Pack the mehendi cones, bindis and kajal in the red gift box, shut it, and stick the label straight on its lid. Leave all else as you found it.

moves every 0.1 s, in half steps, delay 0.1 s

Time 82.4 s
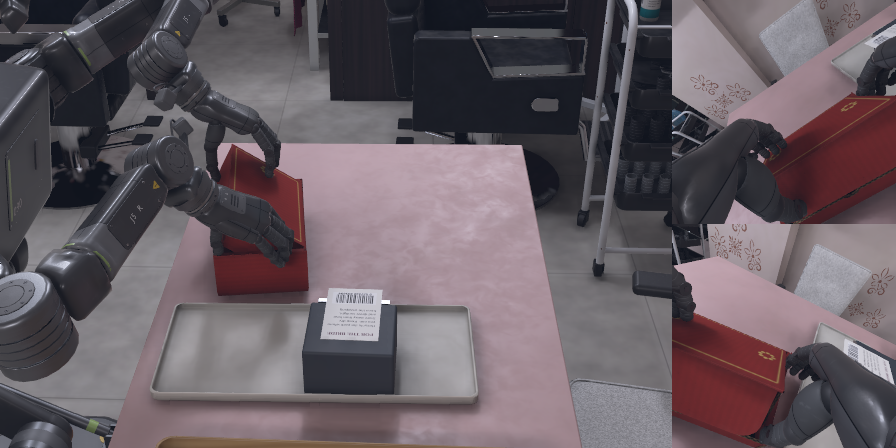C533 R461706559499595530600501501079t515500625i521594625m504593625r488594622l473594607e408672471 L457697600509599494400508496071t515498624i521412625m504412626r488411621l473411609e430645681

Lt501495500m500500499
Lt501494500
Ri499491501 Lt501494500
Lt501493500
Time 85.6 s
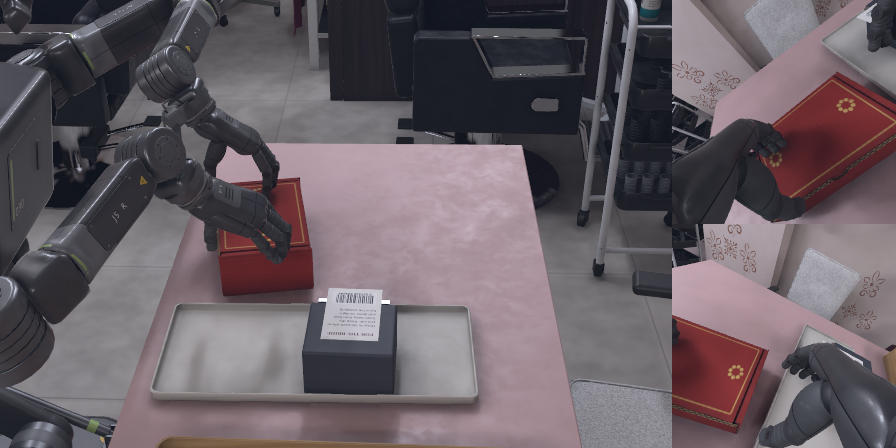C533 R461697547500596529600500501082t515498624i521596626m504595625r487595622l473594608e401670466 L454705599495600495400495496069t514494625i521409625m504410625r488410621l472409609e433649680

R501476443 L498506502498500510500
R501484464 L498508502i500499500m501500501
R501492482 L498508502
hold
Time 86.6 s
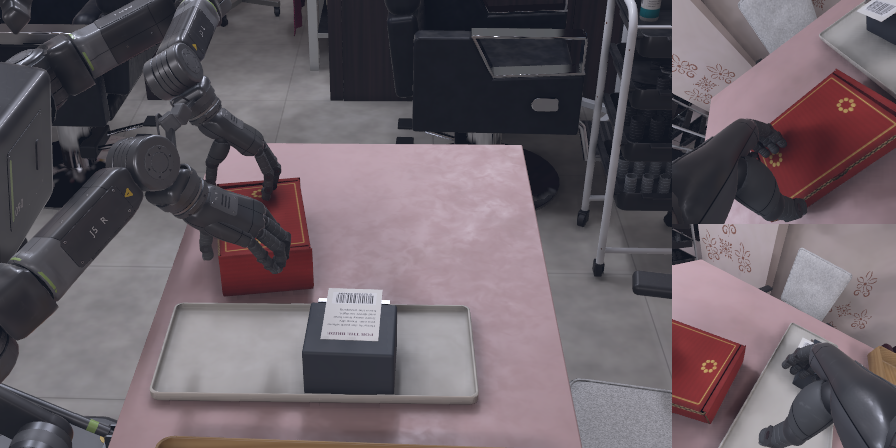C533 R462693537499596529600500501082t515498624i521596626m504595625r487595622l473594608e392670461 L454705599491600495401491496071t515496625i521410625m504411625r488410621l472409609e433650680

R499498504 Lm501498502
hold
hold
L496488501
L497470506m500497502e490486510
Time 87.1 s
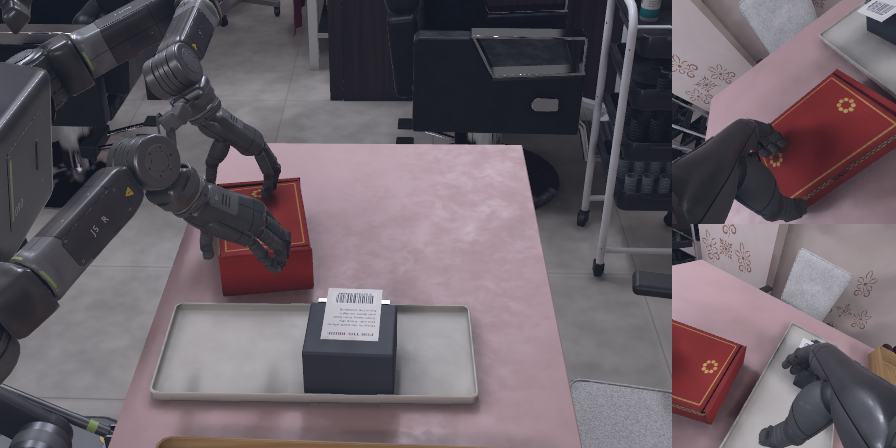C533 R462693537500596529600500501082t515498624i521596626m504595625r487595622l473594608e393670461 L454705599491600495400491496071t515496625i521410625m504411625r488410621l472409609e433650680

L500456522497498507500m500499500e479482525
Re498494500 L498452542496494511500m499501499
L498456567493492515500
L501460580493490515500m500501499
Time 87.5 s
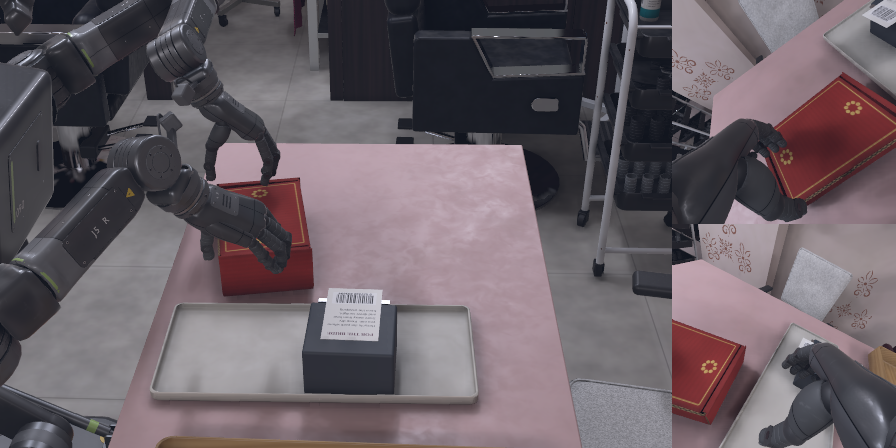C533 R462693537499596529600500501082t515498624i521595626m504595625r487595622l473594608e392670461 L454698603486599494401486494072t515496625i521410625m504409626r488410621l472409609e429647684

L500474573495490513500
L500480553496494511500
L499488528
hold
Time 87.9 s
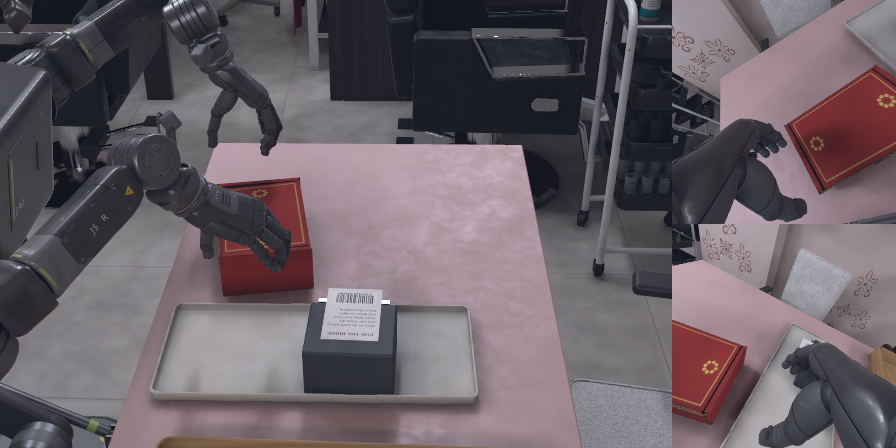C533 R462693537500596529600500501082t515498624i521596626m504595625r487595622l473594608e392669461 L454691617478597489403476489072t515496625i521410625m504410625r488410621l472409609e422649696

hold
L498498500
hold
hold
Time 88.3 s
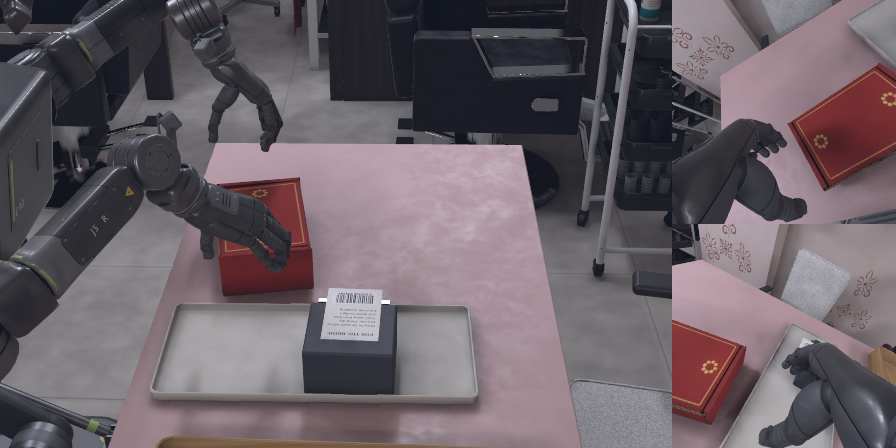C533 R462693537499596529600500501082t515498624i521595626m504595625r487595622l473594608e392669461 L454691618477597488404475489072t515496625i521410625m504410625r488410621l472409609e421650697

hold
L496496501
L493496503
hold
L498498502
hold
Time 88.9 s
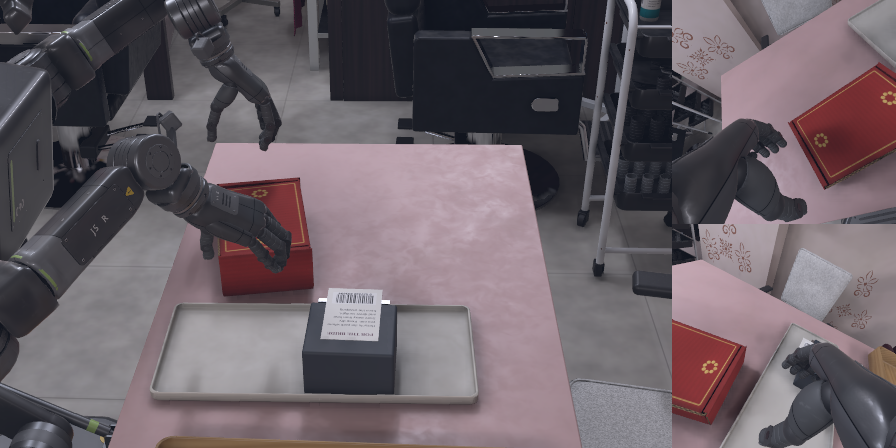C533 R462693537499596529600500501082t515498624i521595626m504595625r487595622l473594608e392669461 L453691618477597489404475489072t515496625i521410625m504410625r488410621l472409609e421649697

hold
B500499500
B500492503
B499480507
B498466511
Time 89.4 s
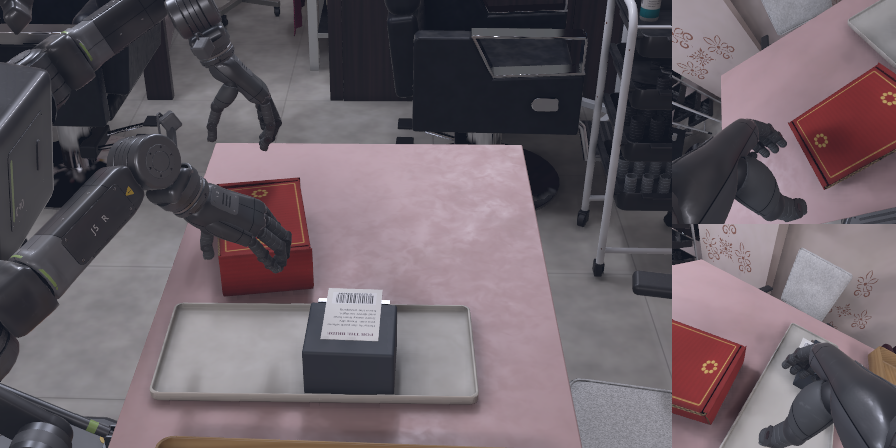C533 R462693537499596529600500501082t515498624i521595626m504595625r487595622l473594608e392669460 L453691618477596488404475489072t515496625i521410625m504410625r488410621l472409609e420649696

B498454514
B498446516
B498441518
B498440518
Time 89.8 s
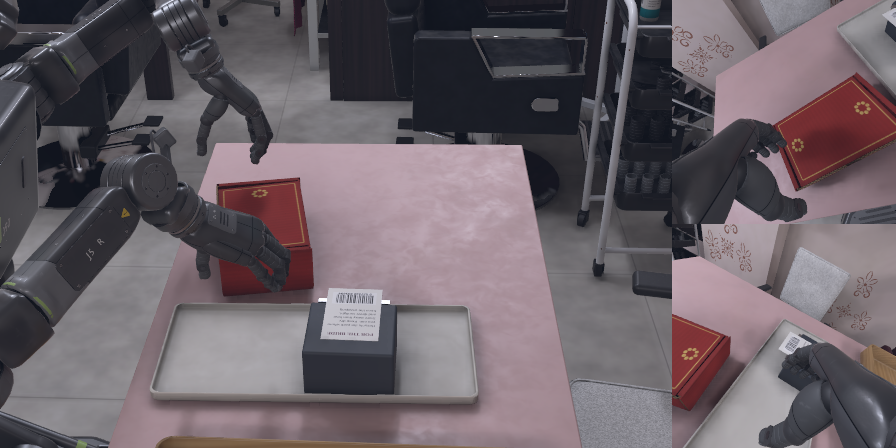C533 R462693523498596529600500505082t515498624i521595626m504595625r487595622l473594608e395669444 L450690604477597488404475485072t515496625i521410625m504410625r488410621l472409609e415649681

L499500506500498500500 B498442518
B498449516
L497498504 B498458513
B499469510
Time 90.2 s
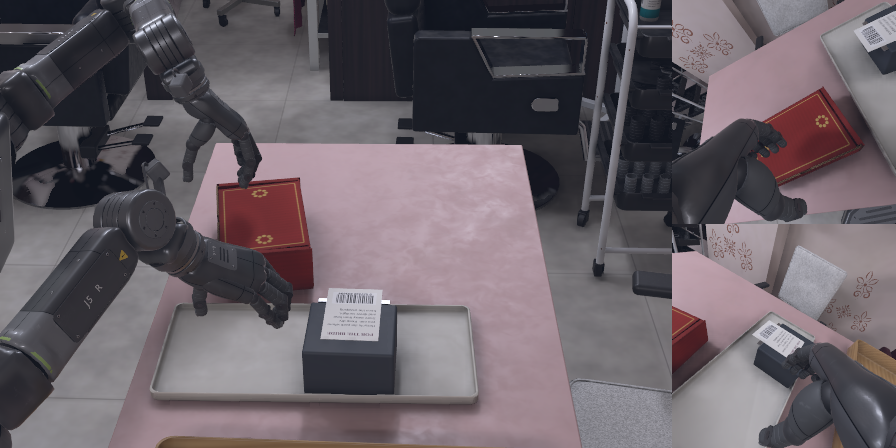C533 R463693504497596529599500510082t515498624i521595626m504595625r487595622l473594608e401669423 L447691584478597487405475479072t515496625i521410625m504410625r488410621l472409609e407649661

B500483506
hold
hold
hold
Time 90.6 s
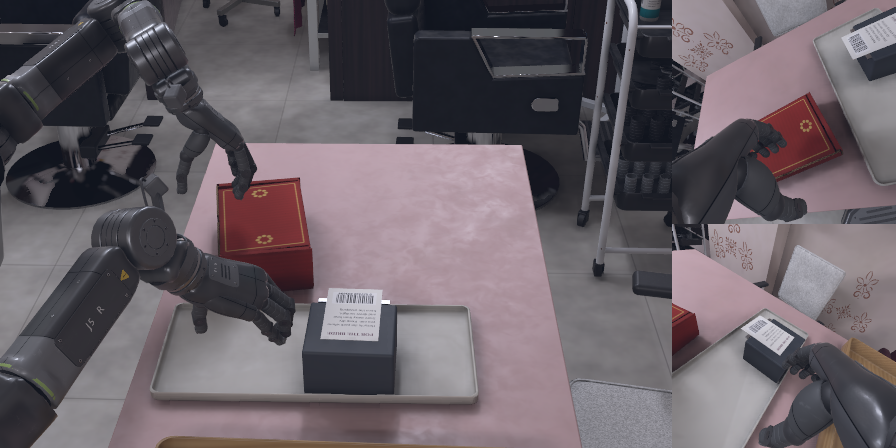C533 R464693498496596529599500512082t515498624i521595626m504595625r487595622l473594608e404669416 L446691578478597486406475477072t515496625i521410625m504410625r488410621l472409609e405650653

R496498497500500498500
hold
hold
hold
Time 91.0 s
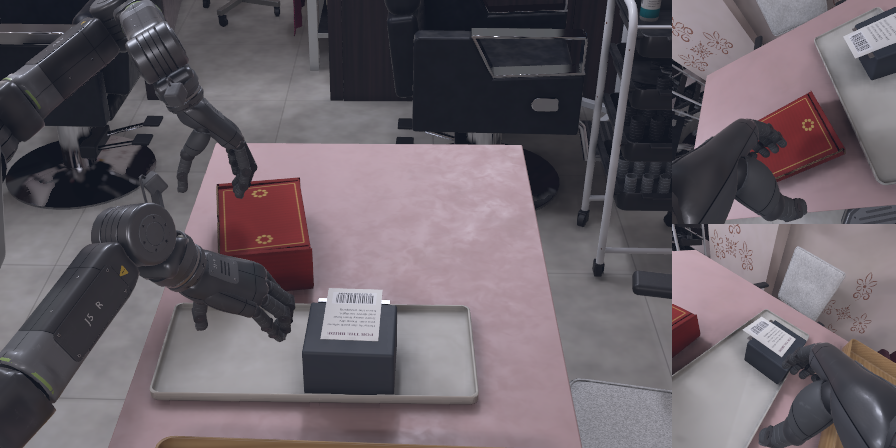C533 R464693499497596529599500512082t515498624i521595626m504595625r487595622l473594608e403669416 L446691578478597486406475477072t515496625i521410625m504410625r488410621l472409609e405649653

hold
L502498498498504498500t500499500i500503500m500502500r500502500l500502501
L509498494495510493500t500494500i500509500m500508500r500508500l500508501
L516498489492518488500t500490500i500513500m500512500r500512500l500512500
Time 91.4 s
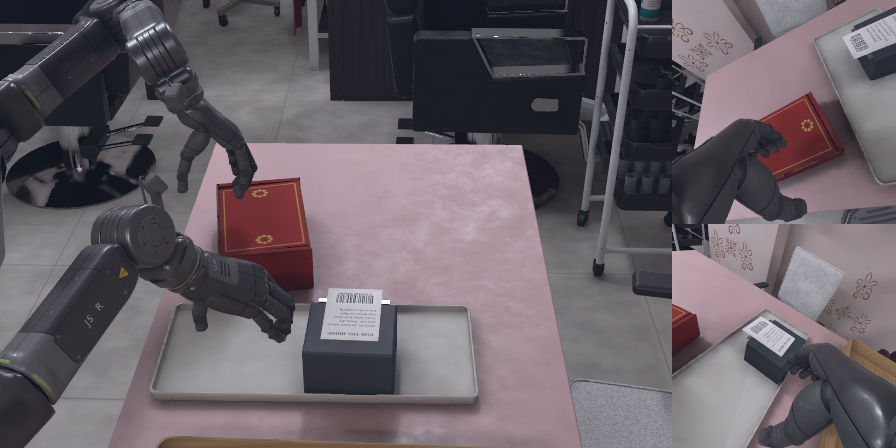C533 R464693499497596529599500512082t515498624i521595626m504595625r487595622l473594608e403669415 L446691578478597486405476478071t515496625i521410625m504410625r488410621l472409609e405649653

L523498486490522486500t500490500i500513500m500512500r500512500l500510500
L528498483489526484500t500490500i500512500m500512500r500512500l500509499
L530498481487530481500t500490500i500511500m500512500r500512500l500510500
L530498479485530481500t500490500i500505500m500505500r500505500l500505500
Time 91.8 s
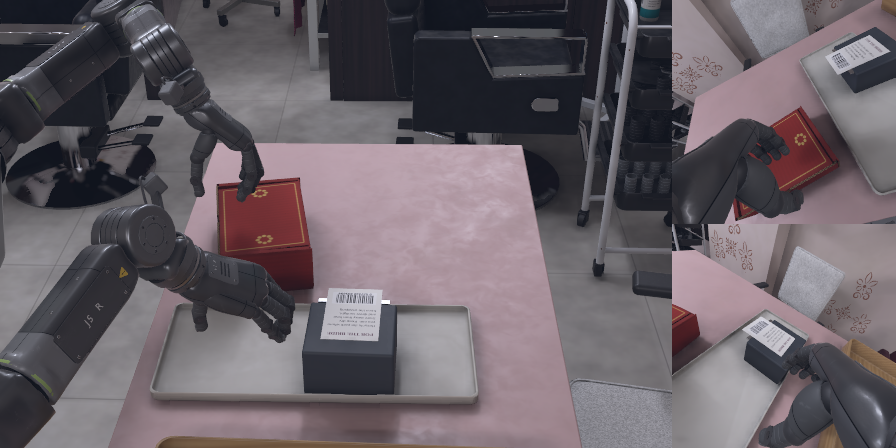C533 R464693499497596529599500512082t515498624i521595626m504595625r487595622l473594608e403669415 L451690575485597482402484494045t515485625i521426625m504425625r488424622l472423609e405653655

L532498480485530481500t500491500i500504500m500505500r500505500l500505500
L532498480485530481500t501491498i500506499m500504499l500502500
L532498482485530481500t500499500i500502500m500502500r500502500
L532498482485530481500t500494499i500502500m500502500
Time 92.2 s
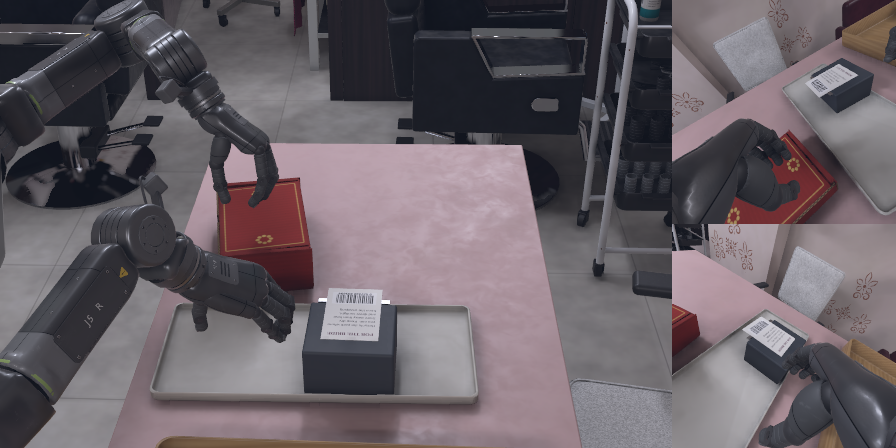C533 R464693499497596529599500512082t515498624i521595626m504595625r487595622l473594608e403669415 L459690570493597475401497517025t515473624i521434625m504433625r488432622l472431609e405659657

L530498481485530481500t501483495i500506498m500504498
L530498479485530481500t500501500i500499500m499500500e502520502
L532500480485530481500i500497501m500499501e504522501
L532498480487530481500
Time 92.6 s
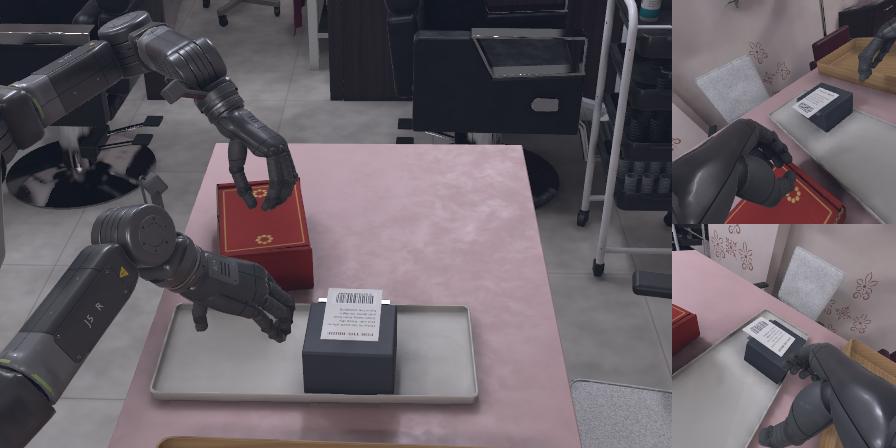C533 R464693499497596529599500512082t515498624i521595626m504595625r487595622l473594608e403669415 L466690566499594466408512537010t516462622i521438624m504436624r488433622l472431609e405664658

L532498480485530481500m500499500
L532498480486530479500
L532500482486530479500
L534500482487530481500
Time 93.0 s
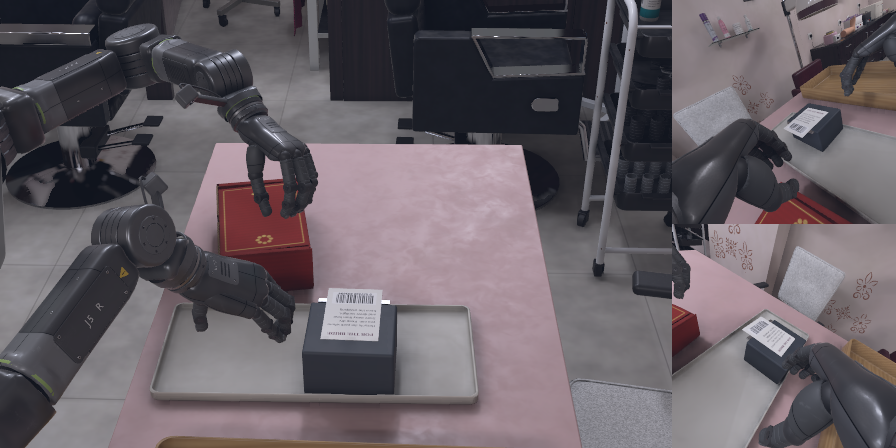C533 R464693499497596529599500512082t515498624i521595626m504595625r487595622l473594608e403670415 L473690561503590457421528554024t515473624i521434626m504434625r488433622l472431609e407670657

L534498480487530481500
L534498480485532481500
L534498480486532479500
L534500480486530479500
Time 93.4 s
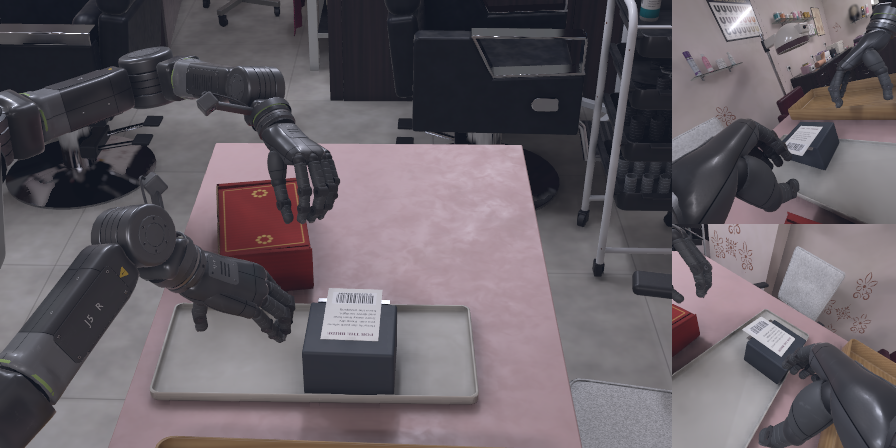C533 R464693499497596529599500512082t515498624i521595626m504595625r487595622l473594608e403670415 L480690556504585448439543566025t515473624i521434626m504434625r488433622l472431609e412679652

L534500480488530479500
L534500480487530481500
L534498480487530481500
L534500480486530479500
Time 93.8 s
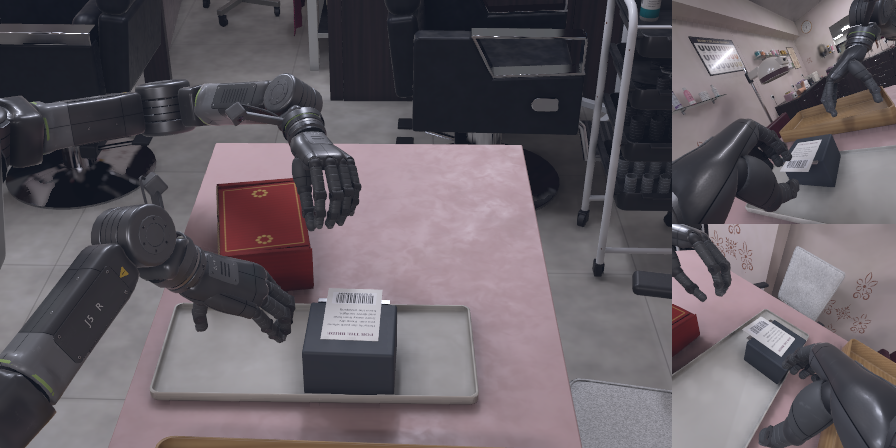C533 R464693499497596529599500512082t515498624i521596626m504595625r487595622l473594608e403670415 L488690552503579439460557572025t515473624i521434626m504434625r488433622l472431609e419689643

L534500480486530479500
L534500480485532481500
L532498480487530481500
L530498481489526482500
